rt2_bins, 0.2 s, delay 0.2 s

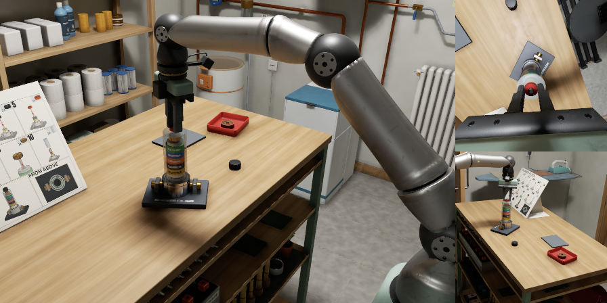R 676 23 203, 0 0 -100, -93 38 0, 24. Camera 14 778 651, 49 -74 -46, -82 -57 3

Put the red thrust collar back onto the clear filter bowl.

0 128 128 128 128 128 128 255
